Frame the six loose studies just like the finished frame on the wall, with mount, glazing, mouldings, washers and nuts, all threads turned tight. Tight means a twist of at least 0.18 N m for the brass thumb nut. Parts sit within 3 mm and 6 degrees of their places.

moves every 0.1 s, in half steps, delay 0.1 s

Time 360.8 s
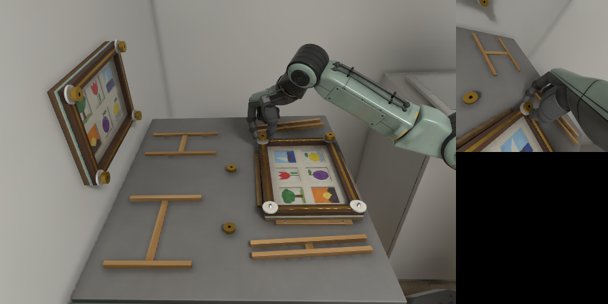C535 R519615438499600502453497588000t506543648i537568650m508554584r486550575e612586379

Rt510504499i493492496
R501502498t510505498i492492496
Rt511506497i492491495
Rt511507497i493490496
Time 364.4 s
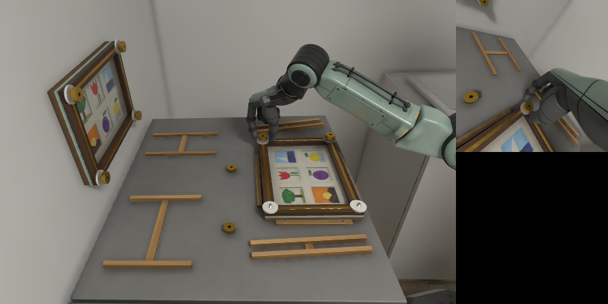C535 R519615438499600502453498588004t503539648i539570650m508554584r486550575e613586379

Rt510507500
Rt509505500
Rt510505499i495491497
Rt510505498i494492496
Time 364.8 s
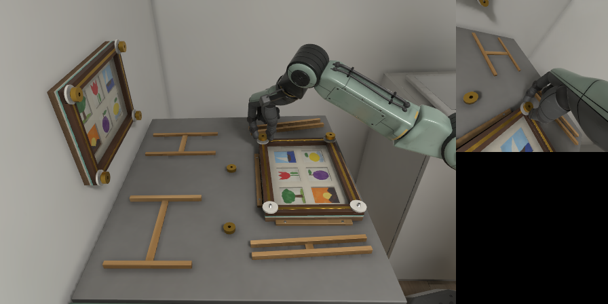C535 R519615438499600502453497588000t507542649i536569650m508554584r486550575e612586379

R500502500t510506498i492492496
Rt511507498i492491496
Rt511508497i493491496
Rt511509496i495490496
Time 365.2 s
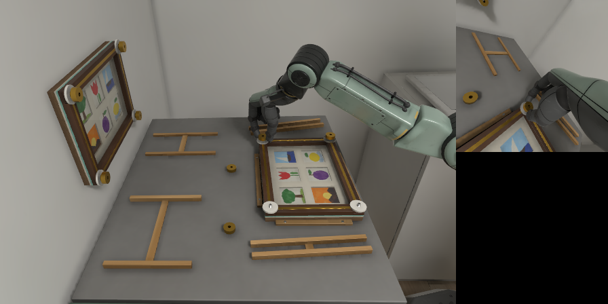C535 R519615438499600502453497588006t513538649i529572650m508554584r486550575e612586379

Ri497489496
Rt504499500i497500500
Rt502497500i498503500
Rt502495500i499505500
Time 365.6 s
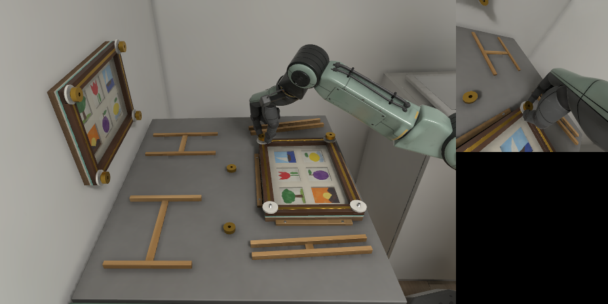C535 R520615438499600502453498588010t521535648i522573650m508554584r486550575e613586379

Rt499496500i501504500
Rt492499500i508501500
Rt485504500i514496500
Rt483508500i515492500
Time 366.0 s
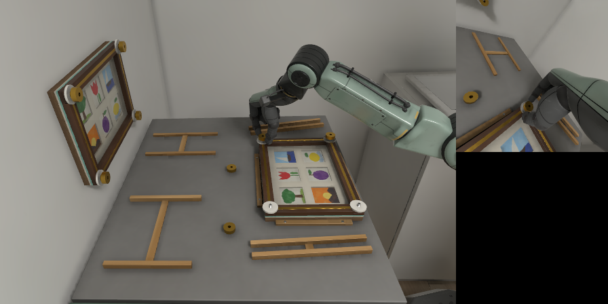C535 R519615438499600502453498588016t519530648i524578650m508554584r486550575e613586379

Rt489509500i509492500
Rt499510500i501491499
Rt507511499i495489497
Rt509511499i493489497
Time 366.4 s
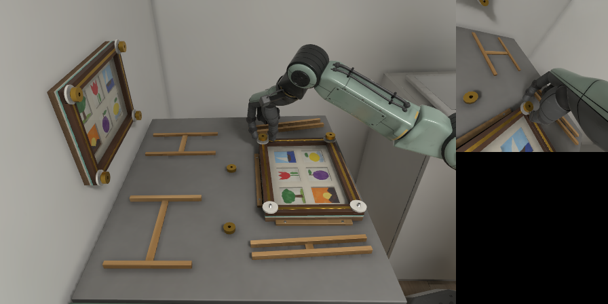C535 R519615438499600502453498588002t503540648i538568650m508554584r486550575e612586379

Rt509505499i494492497
Rt509505499
Rt510504499i495493497
Rt511505498i494493496
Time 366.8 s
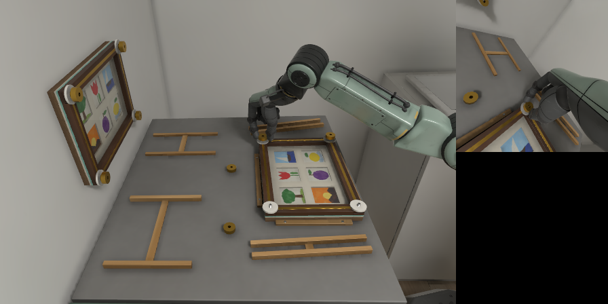C535 R519615438499600502453497588000t507542648i535568650m508554584r486550575e612586379

Rt512506498i493493496
Rt512507497i492492496
Rt512509497i493491496
Rt511510497i495490497
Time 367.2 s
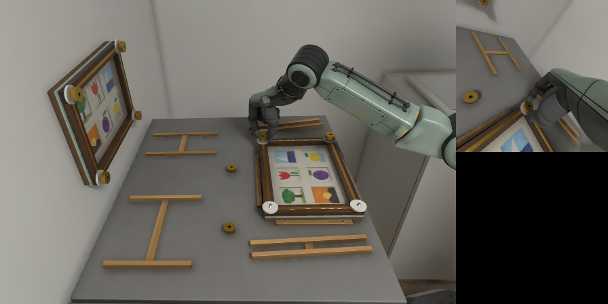C535 R519615438499600502453498588007t513537648i528572650m508554584r486550575e613586379

Rt509511497
Rt505498500i499501500
Rt503495500i499505500
Rt502495500
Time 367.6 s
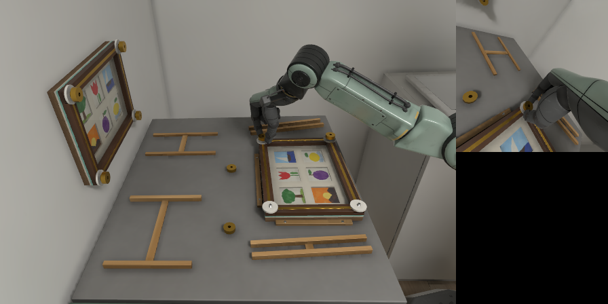C535 R520615438499600502453497588010t520535648i521574650m508554584r486550575e613586379

Rt495498500i505503500
Rt487502500i512498500
Rt483507500i516494500
Rt486509500i512492500
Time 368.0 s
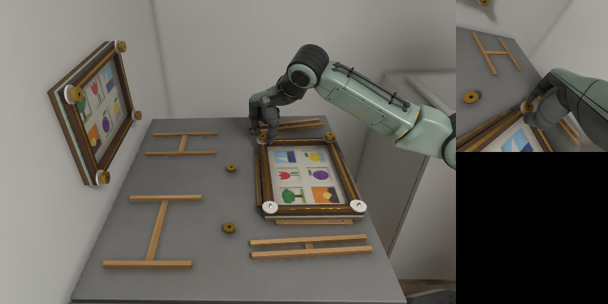C535 R519615438499600502453497588016t515531648i527577650m508554584r486550575e612586379

Rt495509500i504491499
Rt504510499i497490498
Rt509511499i493488497
Rt510506499i494491497
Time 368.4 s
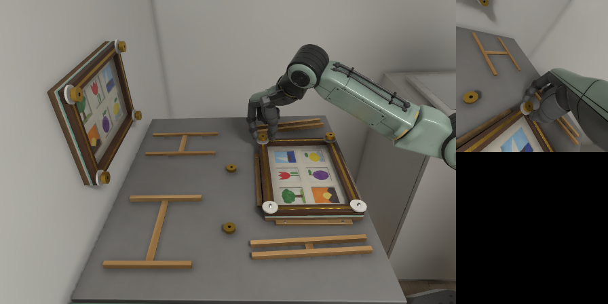C535 R519615438499600502453497588002t503540648i538569650m508554584r486550575e612586379

hold
Rt510505499i494492496
Rt511505499i493492496
R501500498t512505498i493492496
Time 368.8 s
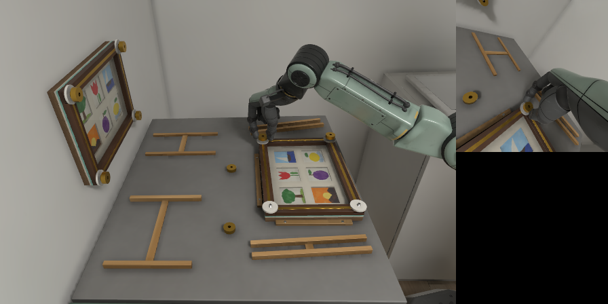C535 R519615438499600502453497588000t507542648i535569650m508554584r486550575e612586379

Rt513506498i493491496
Rt514507497i494491496
Rt513508498i494490497
Rt513509498
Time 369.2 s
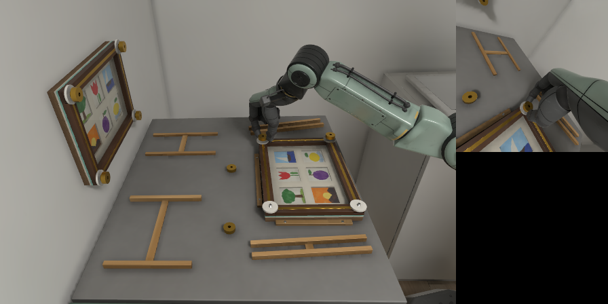C535 R520615439499600502453497588005t512539648i526572650m508554584r486550575e613586379

Rt508497501i497501500
Rt506494501i499504500
Rt505493500i499505500
Rt499496500i502504500
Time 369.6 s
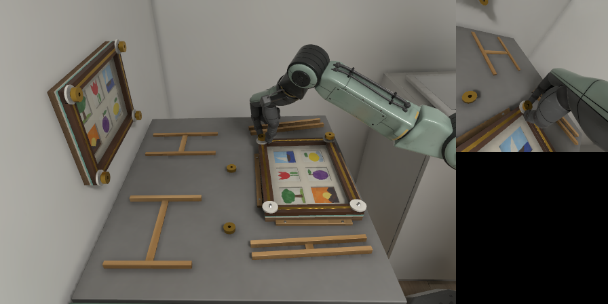C535 R520615439499600502453497588009t518536648i521574650m508554584r486550575e613586379

Rt490499500i509500500
Rt484505500i515496500
Rt485509500i515492500
Rt492509499i508491499
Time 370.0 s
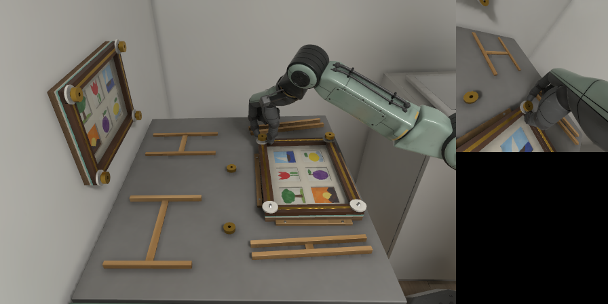C535 R519615438499600502453498588014t511532649i531576650m508554584r486550575e613586379

Rt501510499i500490498
Rt507511499i494489497
Rt508510499i492488497
Rt508505500i493491497
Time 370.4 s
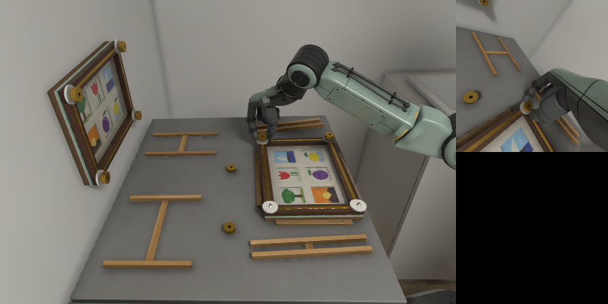C535 R519615438499600502454497589000t506543648i538568650m508554584r486550575e612586379

Rt509504500
Rt510504499i494492496
Rt512504498i493492496
Rt513505498i492492496
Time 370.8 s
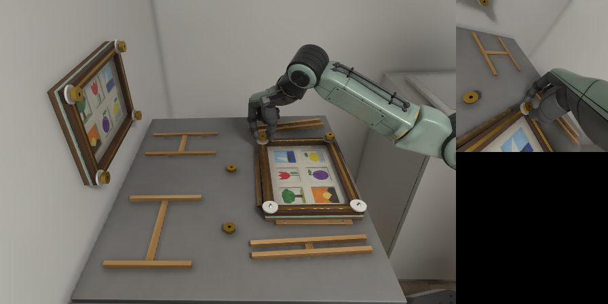C535 R519615438499600502453497588000t507543648i535569650m508554584r486550575e612586379

Rt515505498i493492496
Rt515508498i494491497
Rt514509498
Rt512511497i498490497
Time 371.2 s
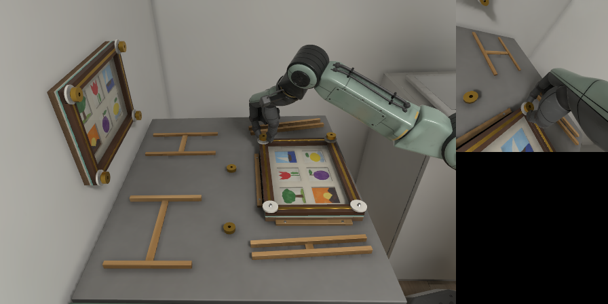C535 R519615438499600502453498588006t512537648i526572650m508554584r486550575e613586379

Rt508507498i499493497
Rt507500499i499500499
Rt507495500i499505500
Ri499505500
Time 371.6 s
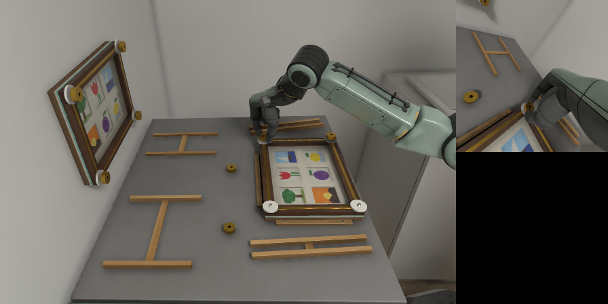C535 R519615438499600502453498588010t516535648i522573650m508554584r486550575e613586379

Rt502497500
Rt499499500
Ri501501500
Rt501500500i500501500
Rt499501500i499501500m500500502r500500502
Rt498502501i498502500m500498505r500499505
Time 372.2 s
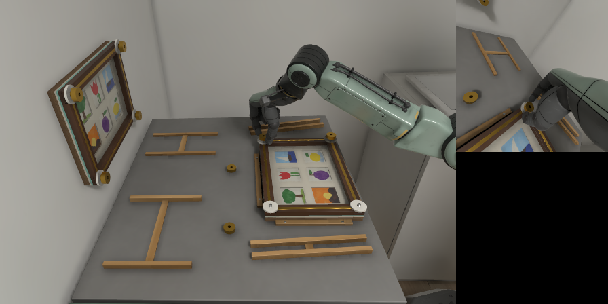C535 R519615438499600502453498588017t521530648i521578650m508554584r486550575e613586379

Ri499502500
R500496500t499499500i500503500m499500502
R498486499t500499500m499500501
R491476489m500500501
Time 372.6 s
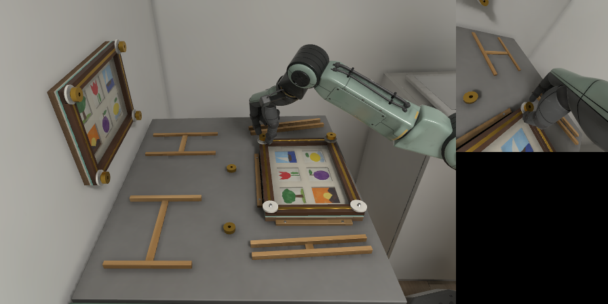C535 R519615438499600502453498588015t519532649i520580650m508552589r487549580e612586379

R475466473m500500501
R455468455
R439480437
R431498430
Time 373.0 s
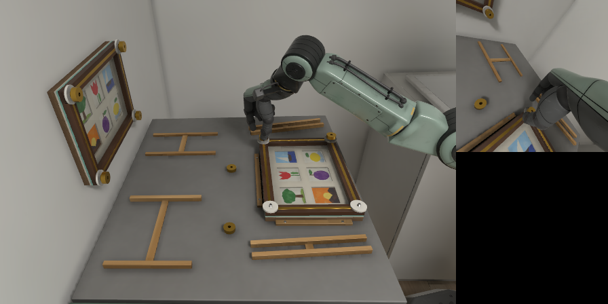C535 R514609433499600502453497588018t519531649i520582650m508552590r486549580e607583378

R433520431
R445530442
R462530460
R480522479
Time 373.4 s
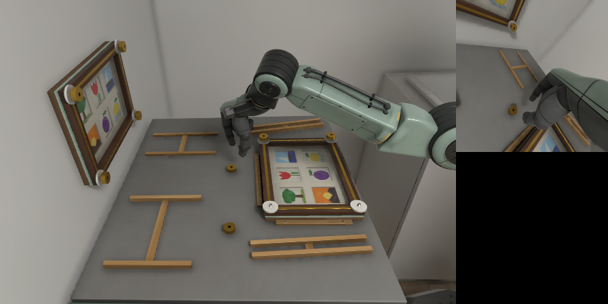C535 R501611419500600502454498589018t519531649i520582650m508552590r486549580e598578373

R491510492
R498502499
R502500501499500502500
hold
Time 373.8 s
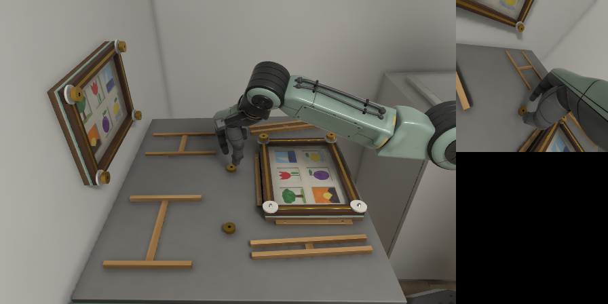C535 R496615415499600502454497589018t519531649i520582650m508552590r486549580e597577371

R502506501
R500516500
R500526500
R500534500
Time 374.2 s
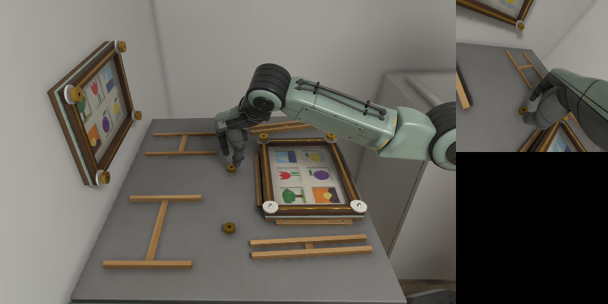C535 R497616415499600502454498589018t519531649i520582650m508552590r486549580e598578371

R503532499
R502522501
R500512500
hold
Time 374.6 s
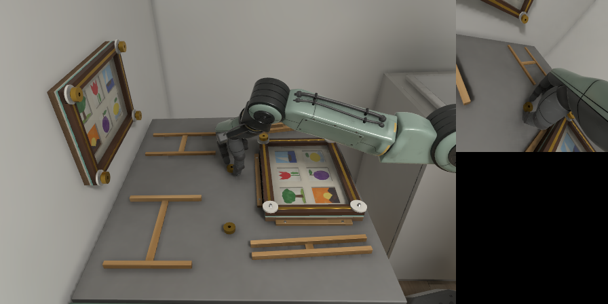C535 R497623415499600502454498589018t519531649i520582650m508552590r486549580e599579371

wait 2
Rt500503500i499498500
Rt500505500i500496500
hold
Rt500505500i500496500
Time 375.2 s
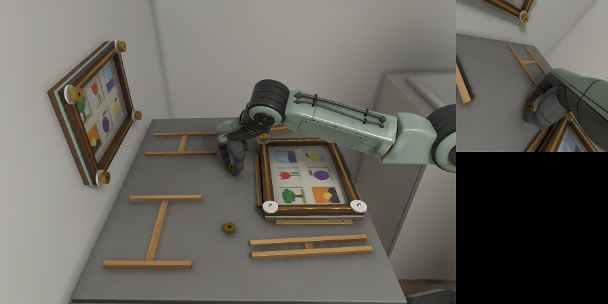C535 R497623415499600502454498589013t519534649i520580650m508552590r486549580e599579371

Rt500504500i500496500
Rt500504500i500496500
Rt500501500i500499500
Rt501504499i501496499m500500499r500500499
Rt501508498i501492498m500500496r500500496
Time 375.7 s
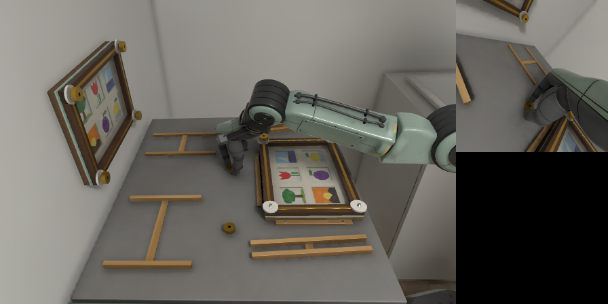C535 R497623415499600502454498589009t519537649i521577650m508552590r486549580e599579371

Rt501510497i501491497
Rm500500496r500500496
Rt501511497i502490497m500500496r500500497
Rm500500496r500500497
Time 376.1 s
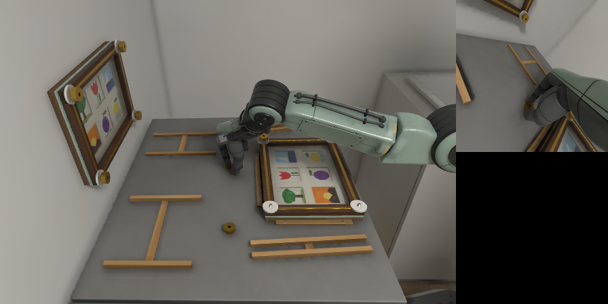C535 R497623415499600502454498589007t520538649i521576650m508553586r487549576e599579371

Rm500500496r500501497
hold
R500498500m500500496r500501497
R500494500
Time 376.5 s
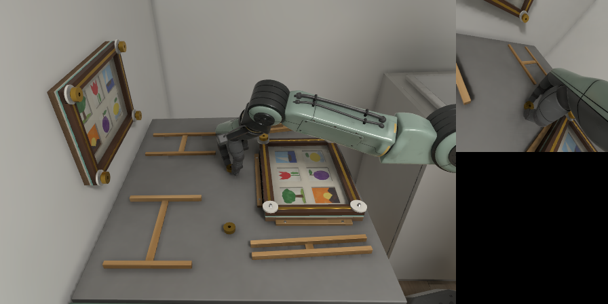C535 R497623415499600502454498589007t520538648i521576650m508553581r486550572e599579371

R502482501m500500497r500501497
R504466498m500501498
R514454490
R531444480500498500500m500501499r500501499
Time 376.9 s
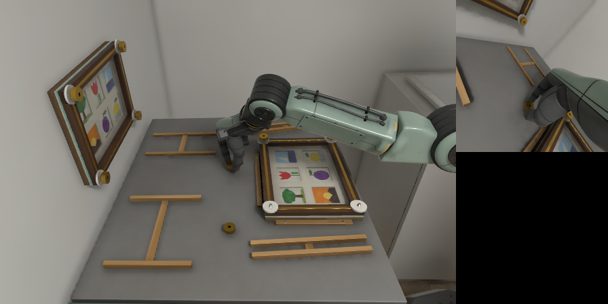C535 R497619415499600502454498589007t519538648i521576650m508553577r486551568e599579371

R550446469500496500500
R567462458500494500500
R581480448500494500500
R587492443499494497500
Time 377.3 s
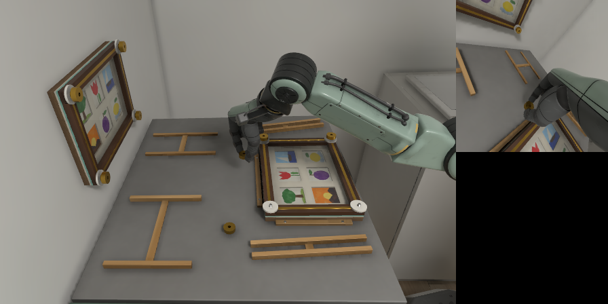C535 R505609410498600502452497588008t519538648i521576650m508554576r486552568e606584368

R588498441499494497500
R590502442499492497500
R590502442499492497500
R590502442499494497500
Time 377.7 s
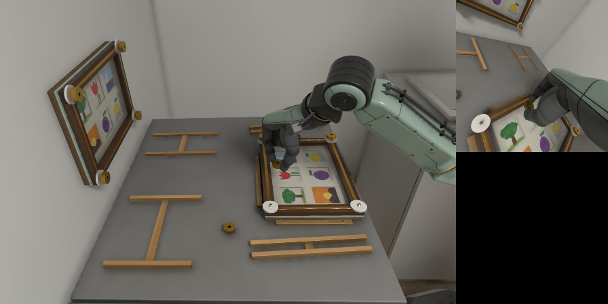C535 R526607396497600503447496585008t519538648i521576650m508554576r486552568e622593362

R590502442499494497500
R590502442498494499500
R588506444498494499500
R585512446499494497500
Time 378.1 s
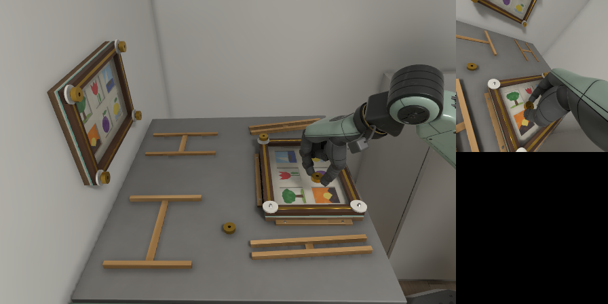C535 R546607383497600503443496582008t519538648i521576650m508554576r486552568e640599358

R573514453499494497500
R554514466
R532512481499498497500
R513508492
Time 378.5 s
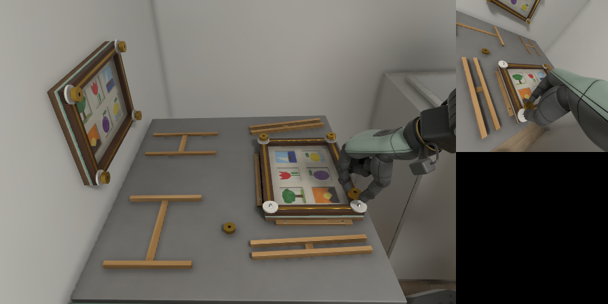C535 R562610372497600503440496580008t519538648i521576650m508554576r486552568e656601357

R502502497498498499500
Rt503510497i501491498
R500500500498500499500
hold
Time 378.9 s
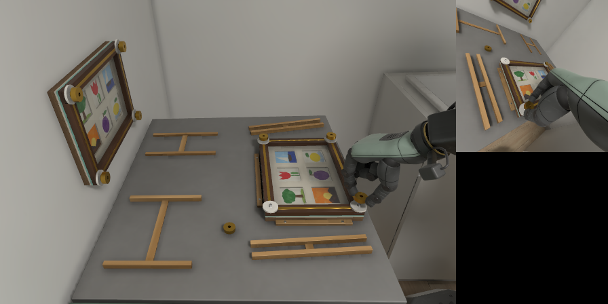C535 R563611371498600502439497579008t520538648i521576650m508554576r486552568e658601357

hold
R500504500
R500508500
R500512500t500509498i501489497
